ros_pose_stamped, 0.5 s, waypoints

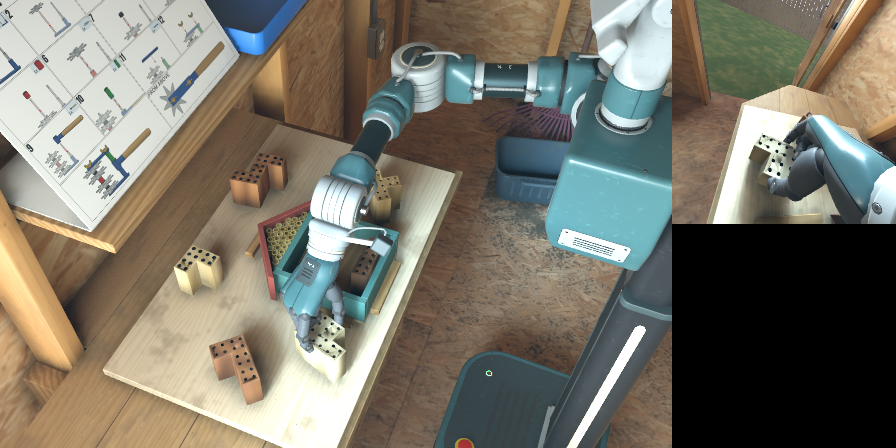R 388 343 96, -23 8 -97, 33 94 0, 34, tips 14 12 124, 15 80 125, 7 44 69, -9 40 61, -21 40 55. Base. Camera 116 899 1077, 27 -60 -75, -92 -40 -1
pose: {position: {x: 0.3878, y: 0.3428, z: 0.0959}, orientation: {x: -0.168, y: -0.978, z: -0.019, w: 0.120}}
gripper: {position: 0.0343}
thumb: {thumb_x: 0.0144, thumb_y: 0.0124, thumb_z: 0.1244}
index: {index_x: 0.0149, index_y: 0.0799, index_z: 0.1252}
middle: {middle_x: 0.0065, middle_y: 0.0436, middle_z: 0.0686}
ring: {ring_x: -0.0094, ring_y: 0.0401, ring_z: 0.0608}
little: {little_x: -0.0209, little_y: 0.0397, little_z: 0.0552}
base: {forward: 0.0000, left: 0.0000, turn_left: 0.000}

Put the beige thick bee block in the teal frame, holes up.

pose: {position: {x: 0.3896, y: 0.3372, z: 0.1727}, orientation: {x: -0.204, y: -0.971, z: -0.023, w: 0.120}}
gripper: {position: 0.0193}
thumb: {thumb_x: 0.0169, thumb_y: 0.0451, thumb_z: 0.1172}
index: {index_x: 0.0186, index_y: 0.0480, index_z: 0.1171}
middle: {middle_x: 0.0065, middle_y: 0.0436, middle_z: 0.0637}
ring: {ring_x: -0.0098, ring_y: 0.0411, ring_z: 0.0571}
little: {little_x: -0.0212, little_y: 0.0408, little_z: 0.0524}
base: {forward: -0.0004, left: 0.0007, turn_left: 0.000}
